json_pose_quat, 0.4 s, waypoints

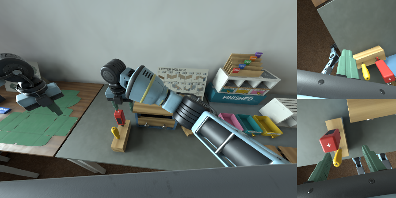R 456 104 1035, 0 0 -100, -11 -99 0, 66. L 414 377 1076, -1 0 -100, 69 -72 0, 0. Base. Head -3 45. Camera 124 -3 1423, 71 -4 -70, -5 -100 0
{"right": {"position": [0.456, 0.104, 1.035], "rotation": [0.000, -0.998, 0.056, -0.002], "gripper": 0.066}, "left": {"position": [0.414, 0.377, 1.076], "rotation": [0.001, -0.928, -0.372, 0.003], "gripper": 0.000}, "base": [0.000, 0.000, 0.000], "head": [-0.052, 0.778]}

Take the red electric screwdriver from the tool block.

{"right": {"position": [0.456, 0.103, 1.035], "rotation": [0.000, -0.998, 0.055, -0.001]}, "left": {"position": [0.414, 0.376, 1.076], "rotation": [0.002, -0.928, -0.372, 0.002]}, "base": [0.016, 0.037, 0.007]}
